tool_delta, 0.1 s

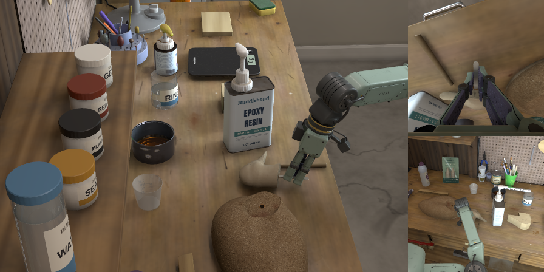R 215 1042 1265, -30 95 1, -21 -6 -98, 8. Base. Camera 1980, 0 59 81, 100 0 0

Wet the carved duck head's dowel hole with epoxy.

R499498499500500500492 B500500500
